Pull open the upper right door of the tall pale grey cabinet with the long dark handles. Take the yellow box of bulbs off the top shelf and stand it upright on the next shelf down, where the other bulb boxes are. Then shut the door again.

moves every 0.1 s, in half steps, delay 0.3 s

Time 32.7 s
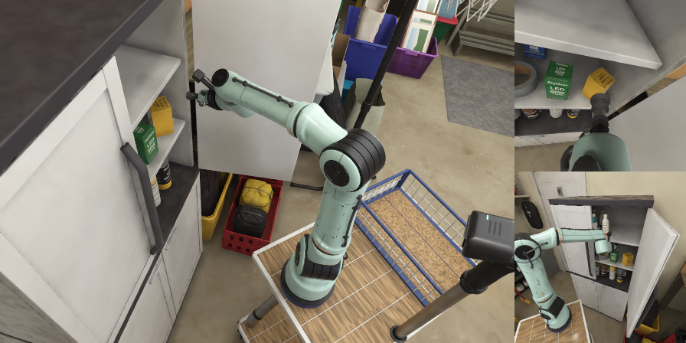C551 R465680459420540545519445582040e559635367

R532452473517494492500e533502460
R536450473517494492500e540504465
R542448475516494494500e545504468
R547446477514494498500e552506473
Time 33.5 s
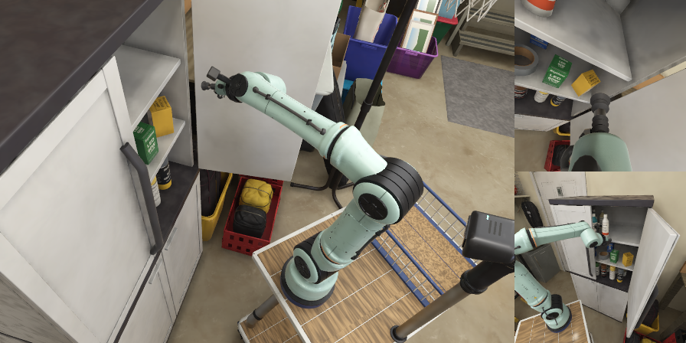C551 R478661447421538547505426567040e574636351

R561470506506496501500e566512510
R561478510504496502500e564514518
R559486516e562516523
R554492522499496502500e559516531
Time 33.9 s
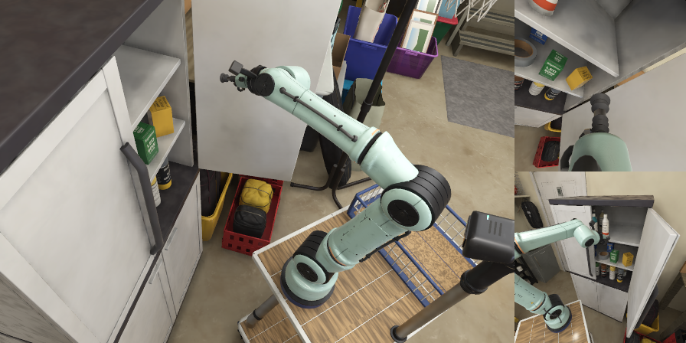C551 R492651445419536547501421561040e588638349

R549500527497496501500e553516537
R546508529496496498500e551516538
R541514530496496500500e546518540
R534518531496496500500e540516542
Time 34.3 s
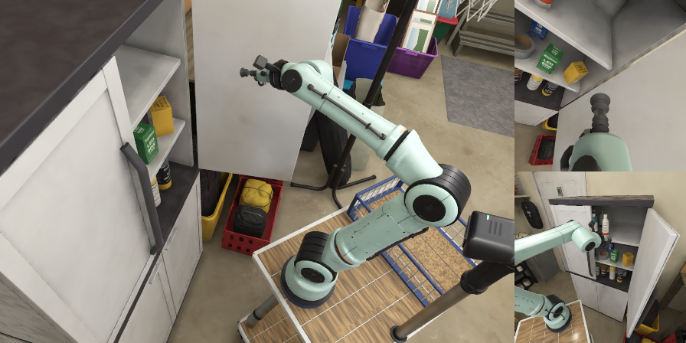C551 R504648449417534545500421561040e602642355

R530522531495498498500e534516542
R524524530495498498500e529516542
R518524528494496499500e524514539
R514524526494496499500e519512535
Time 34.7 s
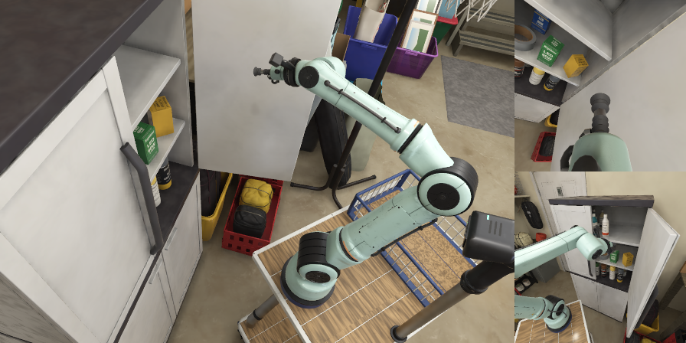C551 R512652456416536541498423564040e613646364

R512524523496498498500e517512532
R510522518496498498500e514510528
R509518515496498498500e510508522
R506512511e506506516
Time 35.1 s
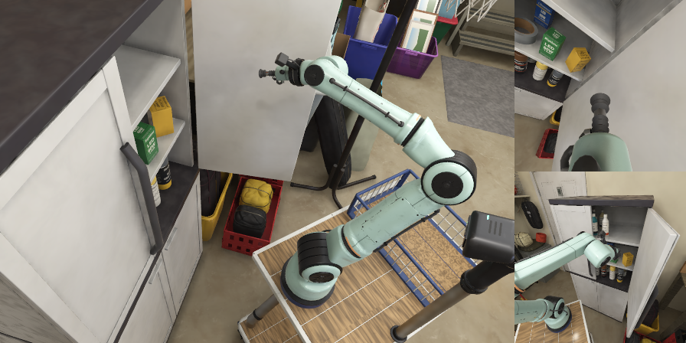C551 R515658462416539537495426567040e618649373

R504508506498500499500e502504510
R503504503
hold
hold
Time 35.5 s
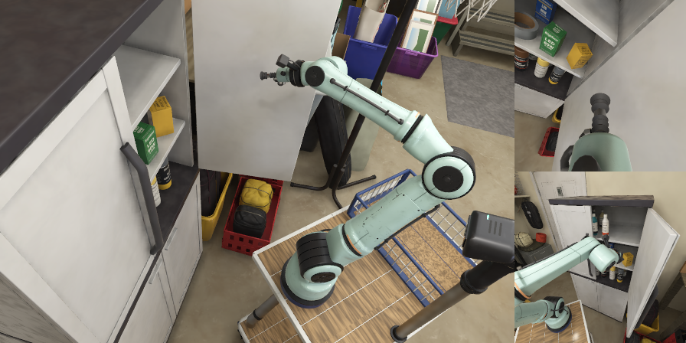C551 R517662465416541536494427568040e621651378

R522494495501496503500
R543488491501494507500
R565482488499490513500
R578480487500486515500
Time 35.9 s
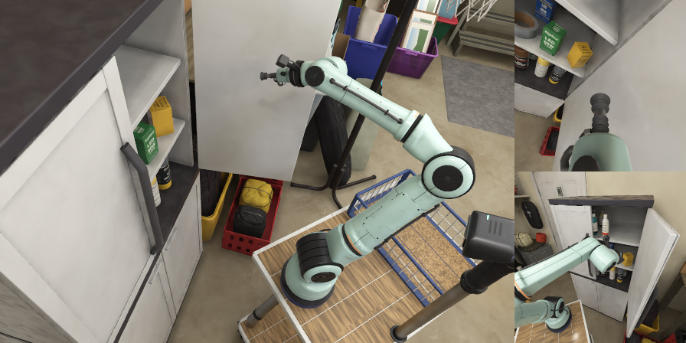C551 R517662465416541535494428569040e621651378

R595476488499484517500
R603476491498482519500e585590521
R606476497500480520500e576596532
R606478508499480517500e562594539
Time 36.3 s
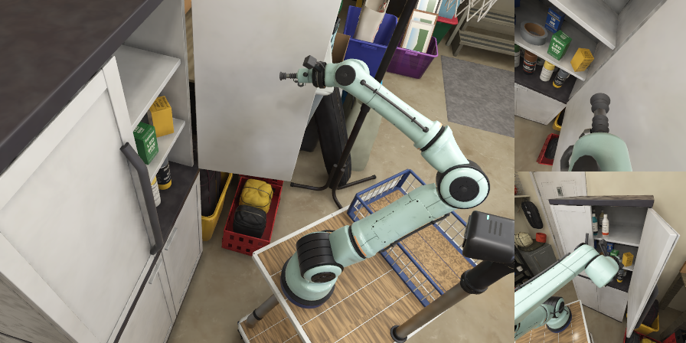C551 R532658463409532528495427568040e635661379

R604482523499478517500
R598486540500476515500
R587490561500474515500
R573494577501474513500
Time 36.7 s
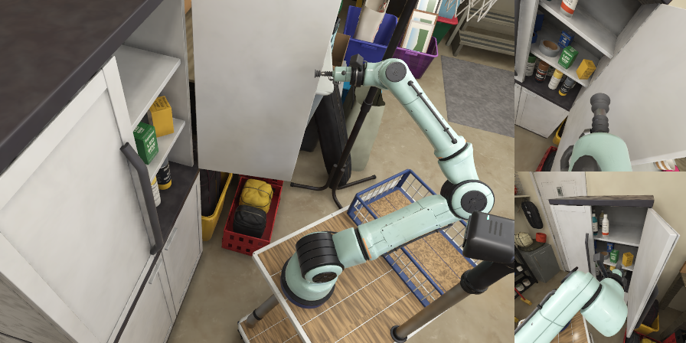C551 R556653463403518514496427568040e651682385

R553496592499474513500e468546615
R536498600500474511500e448534626
R517500604499474508500e425518627
R501498601499472508500
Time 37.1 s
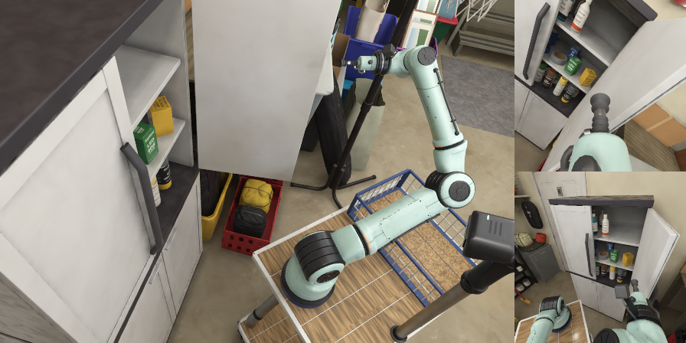C551 R574651477400507494491426566040e654697403

R478498589498468505500
R455498570499468502500
R434496538500470500500
R426494508500474500500
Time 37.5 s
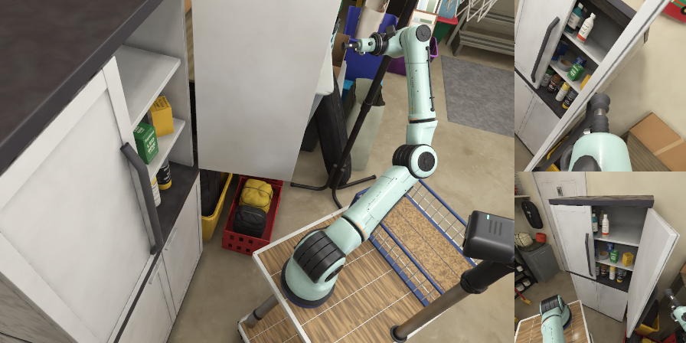C551 R577652500404500473482426564040e638701431

R439494485502482501500
R457496478500490500500
R479498484500496500500
hold
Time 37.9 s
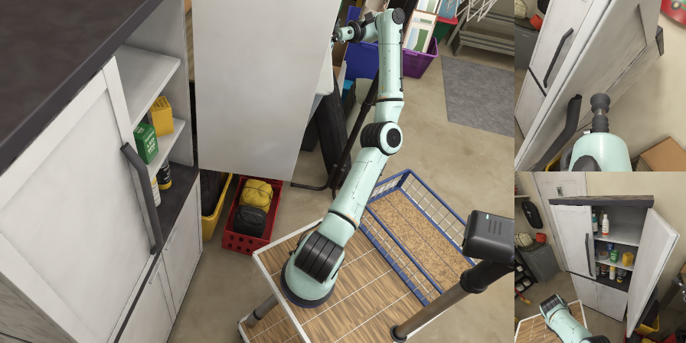C551 R563652508412500453468426559040e614698448

hold
hold
hold
hold
R503496497
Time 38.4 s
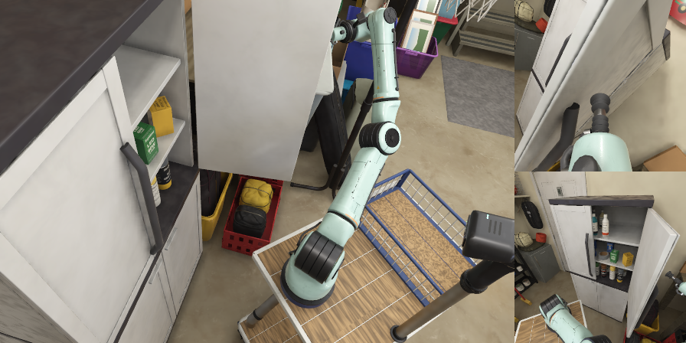C551 R558652505413500450467426558040e614699449

hold
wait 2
R500496485
R500492471
R502492466
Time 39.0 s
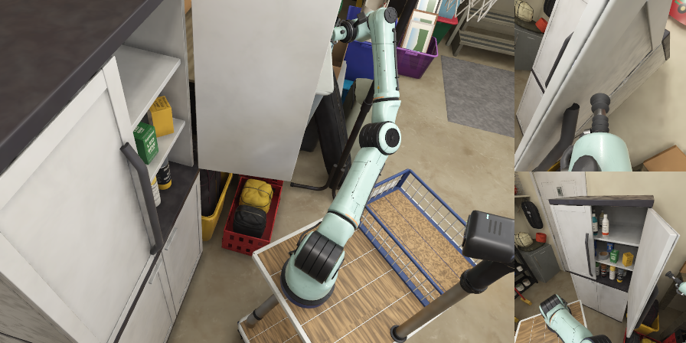C551 R558651505413500450467426558040e614698449

R501494468500502500500
R501496463500504500500
R499498458500506500500
R497498448500506500500
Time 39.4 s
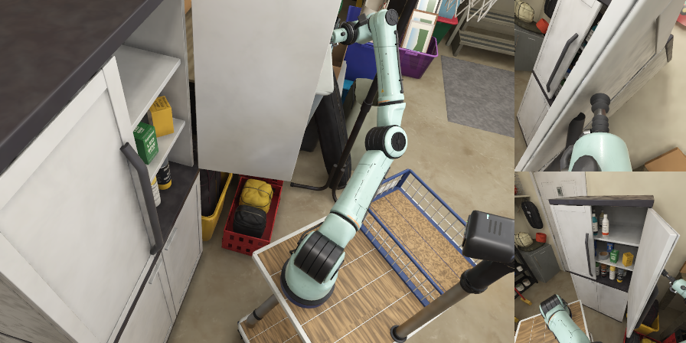C551 R558650500413500451467426558040e619699447

R495498438500506500500
R493498429500510500500
R487498422500512500500e562486431
R479498414500512500500e556478424
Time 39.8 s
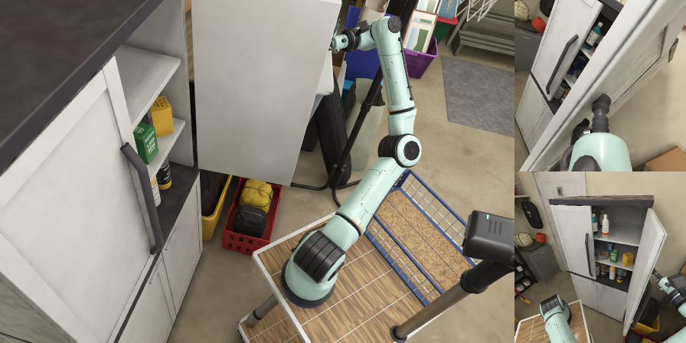C551 R557650490411500454469426560040e628701440

R472498411500512500500e550482428
R467498408500512500500
R463500411500512500500
R458498413502512501500
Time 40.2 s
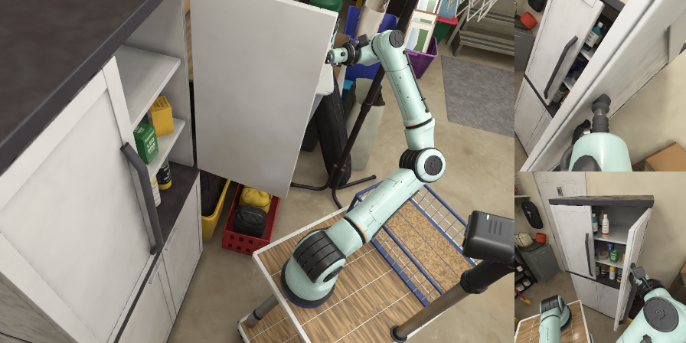C551 R552650472407500462475426562040e641699426

R452498417502512501500
R448500420500512500500
R444500424500512500500
R438498428500512500500e499466458
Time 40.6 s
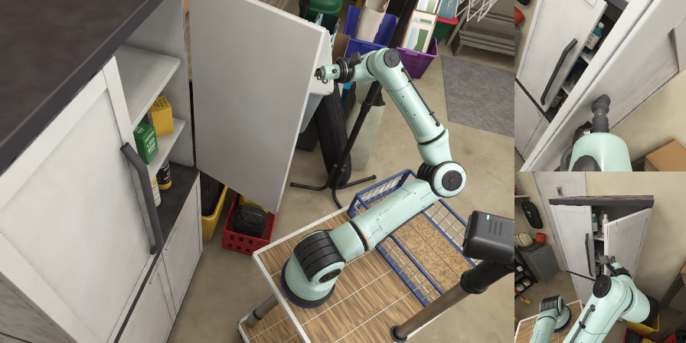C551 R543650452404500471481425564040e649694411

R435498431500512500500
R431500434499512502500
R429500438499512502500
R425498442500512500500
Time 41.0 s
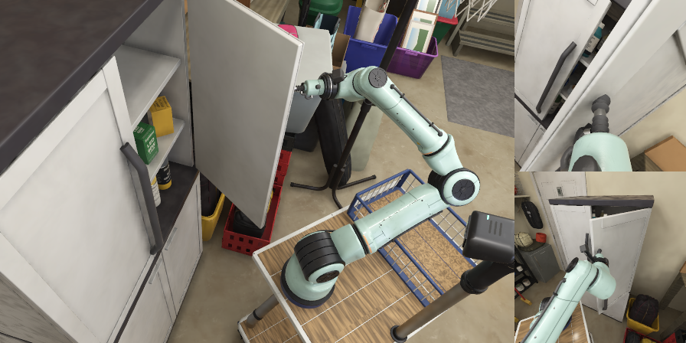C551 R529650436402501481487426565040e650687400

R421498447500514500500
R418498452500514500500
R416498458500512500500
R413500463499512502500
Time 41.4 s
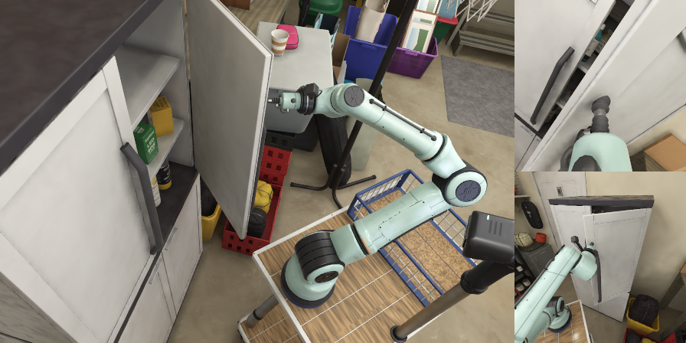C551 R512650423400500490493426567040e645675392

R412500467499512502500
R409498472502512501500
R410498477502512501500
R409500483500512500500
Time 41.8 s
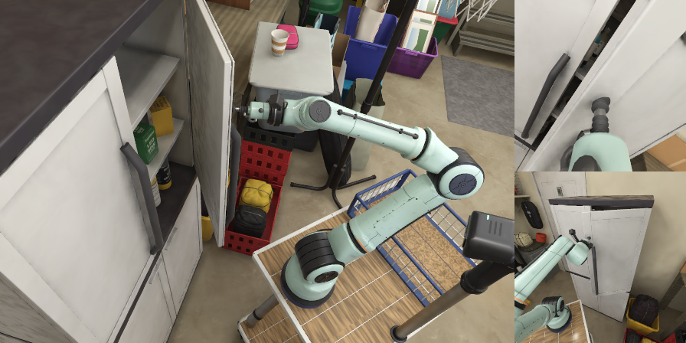C551 R493650414400500500500426567040e632661387

R409498488500512500500
R411498493499512502500
R418498498499512502500
R429498501500510500500
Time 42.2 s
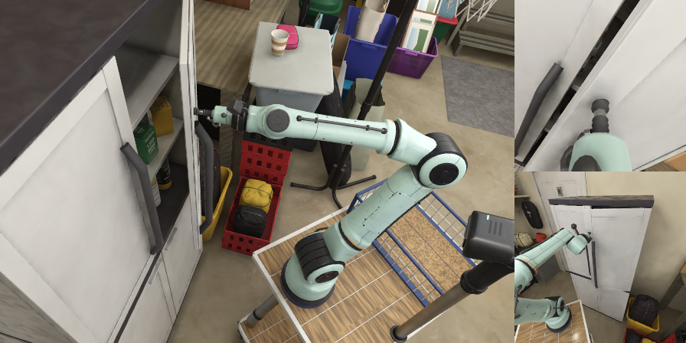C551 R472650409400501509506426567040e614648383

R439498503500508500500
R449498506501508503500e440484482
R458500505502506501500
R470498504500504500500
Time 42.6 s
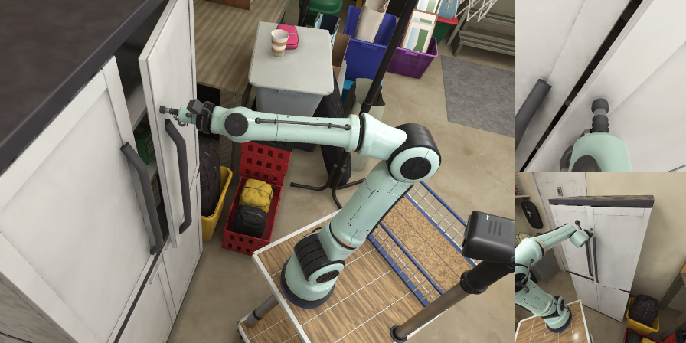C551 R454650409401501517511426566040e594639379

R476498505499504502500
R480498504500504500500
R485496504
R488498503500502500500
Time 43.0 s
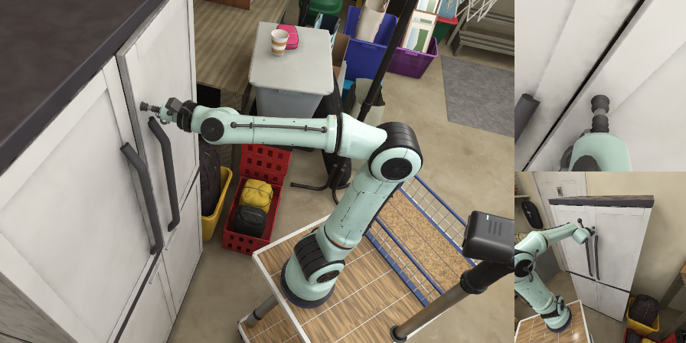C551 R445650410402500521514426565040e583637376

R490498502
R496498500
hold
hold
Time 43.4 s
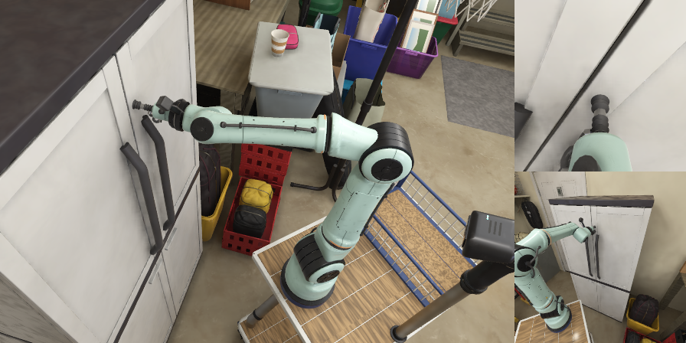C551 R440650411403500523515426565040e577636374

hold
hold
R504498502
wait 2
R502498501
hold
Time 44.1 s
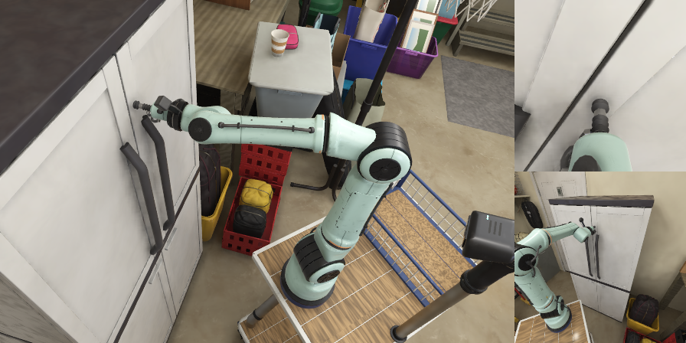C551 R440650412403500523515426565040e576636374

hold
R521498496
R541500492
R558502489499502497500
R566504484499502493500
R576506482498500490500
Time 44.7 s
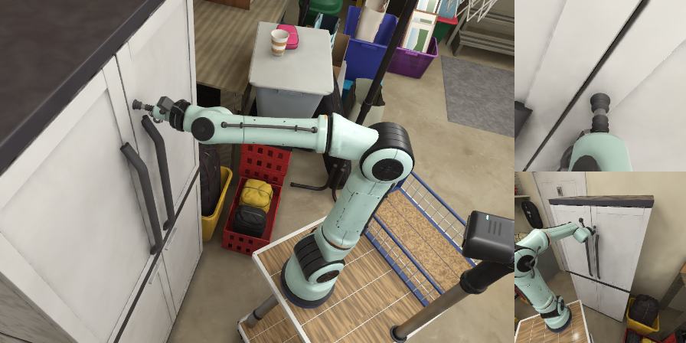C551 R443650411403500523515426565040e578636375

R581510481497498488500
R574512483496498485500
R562512484496500485500
R549512489497500488500
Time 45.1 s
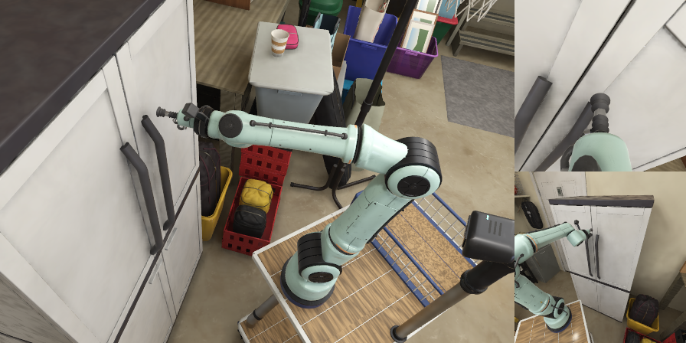C551 R458652408403506524512426566040e591638367

R538508493498500490500
R521504496
hold
hold
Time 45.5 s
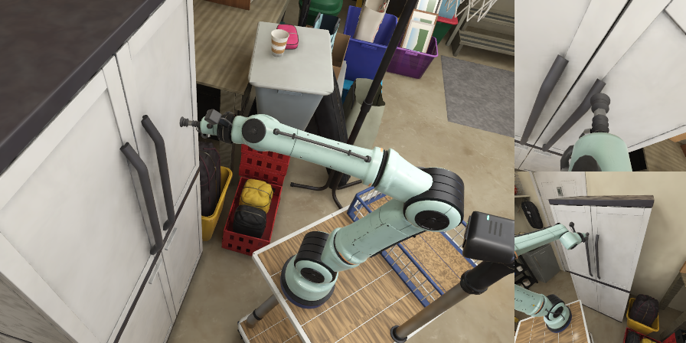C551 R470655404404516523504427568040e599641351

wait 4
R501498503
hold
hold
hold
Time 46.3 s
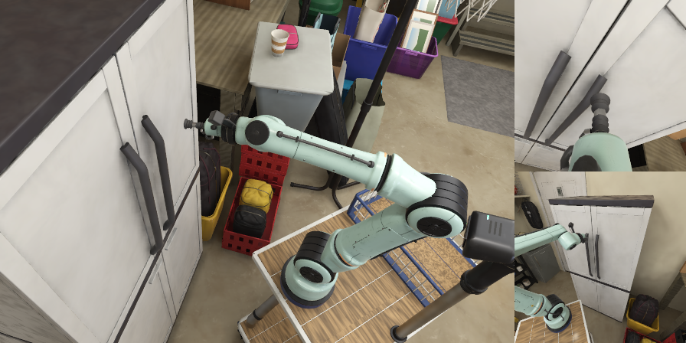C551 R472655404404517523503427568040e600642348

hold
hold
hold
hold
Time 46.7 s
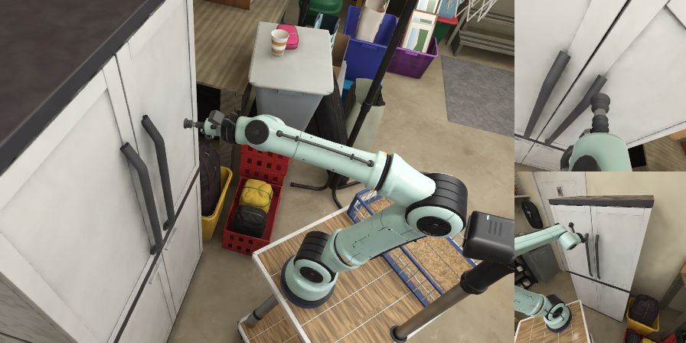C551 R471655404404517523503427568040e600642348

hold
hold
hold
hold
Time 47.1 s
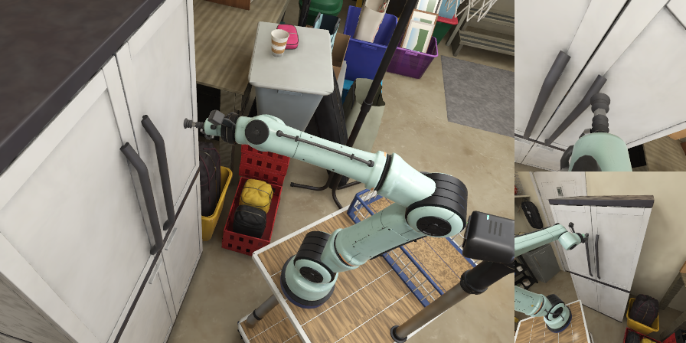C551 R471655404404517523503427568040e600642348

done
